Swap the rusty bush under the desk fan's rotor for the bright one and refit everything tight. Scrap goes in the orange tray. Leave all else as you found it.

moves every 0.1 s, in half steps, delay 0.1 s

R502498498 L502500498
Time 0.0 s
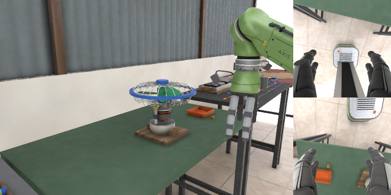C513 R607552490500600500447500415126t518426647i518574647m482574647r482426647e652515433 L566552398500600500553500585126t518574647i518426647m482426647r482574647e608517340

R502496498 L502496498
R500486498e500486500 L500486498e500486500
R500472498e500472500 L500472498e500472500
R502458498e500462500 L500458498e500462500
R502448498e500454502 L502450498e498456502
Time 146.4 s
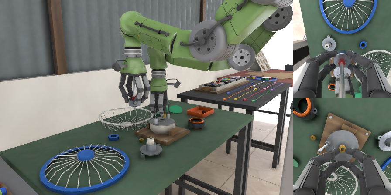C513 R514569485500600500469500405011t519488646i518515647m482507644r482493644e590511471 L491546452500600500426500567022t519518646i518481646m482480646r482519646e544497398

R496514502503500508500 Li508530485m508531485r508470485
R502506500501500508500 Li508530485m508531485r508470485
R504504498502500506500 Li508530485m508531485r508470485
Li508530485m508531485r508470485
R504500498 Li508530485m508531485r508470485
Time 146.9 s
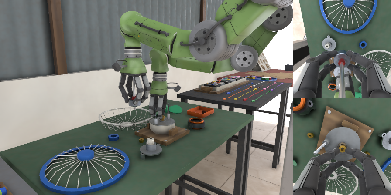C513 R513572486494600502469500405011t519488646i518515647m482507644r482493644e593512471 L491546452500600500426500567022t519518646i518481646m482480646r482519646e544497398

R506500498 Li508530485m508531485r508470485
R504500498498500498500 Li508530485m508531485r508470485
R502500500498500496500 Li508530485m508531485r508470485
R500504500497500490500 Li508530485m508531485r508470485
R498506502495500484500 Li508530485m508531485r508470485
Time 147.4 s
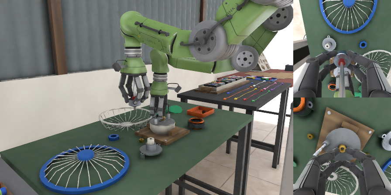C513 R514572486495600502469500405011t518488646i518515647m482507644r482493644e593512471 L491546452500600500426500567022t519518646i518481646m482480646r482519646e544497398

R498506502495500484500 Li508530485m508531485r508470485
R498504500497500488500t500503499i500494498m500499500r500501500 Li508530485m508531485r508470485
R500502500498500494500t500501500i500498500 Li508530485m508531485r508470485
Rt500499500i500501500m500501500r500499500 Li508530485m508531485r508470485
Rt500499500i500502500m500501500 Li508530485m508531485r508470485
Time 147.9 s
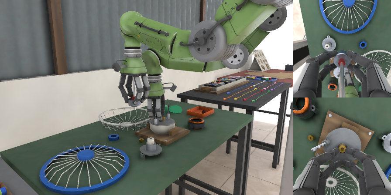C513 R513574486507600498469501405012t518487647i518515647m482507645r482493645e585510473 L490546452500600500426500567022t519518646i518481646m482480646r482519646e544497398

Rt500498500i500502500m500502500r500498500 Li508530485m508531485r508470485
Rt500497500i500503500m500503500r500497500 Li508530485m508531485r508470485
Rt500494500i500506500m500509501r500491501 Li508530485m508531485r508470485
Rt500494500m500510501r500490501 Li508530485m508531485r508470485
Rm500509502r500491502 Li508530485m508531485r508470485
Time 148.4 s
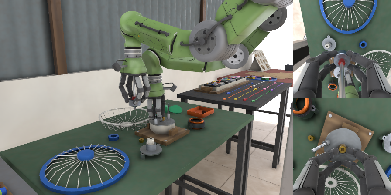C513 R513574486507600498469500405020t518483647i518519647m482511645r482489645e585510473 L491546452500600500426500567022t519518646i518481646m482480646r482519646e544497398

Li508530485m508531485r508470485
Rm500503501r500497501 Li508530485m508531485r508470485
Li508530485m508531485r508470485
Ri500499500 Li508530485m508531485r508470485
Ri500498500m500501500r500499500 Li508530485m508531485r508470485
Li508530485m508531485r508470485
R502492498 Li508530485m508531485r508470485
R502474498 Li508530485m508531485r508470485
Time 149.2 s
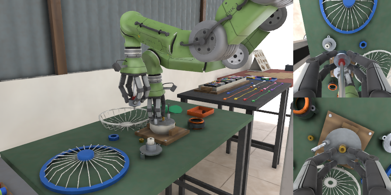C513 R513574486507600498469501405027t518479647i518521647m482521647r482479647e585510473 L491546452500600500426500567022t519518646i518481646m482480646r482519646e544497398

R502454500 Li508530485m508531485r508470485
R504446500 Li508530485m508531485r508470485
R504446500t500497500i500503500m500503500r500497500 Li508530485m508531485r508470485
R506446500500498500500t500492500i500508500m500509500r500491500 Li508530485m508531485r508470485
R514446503498492500500t500487500i500514500m500514500r500486500 Li508530485m508531485r508470485
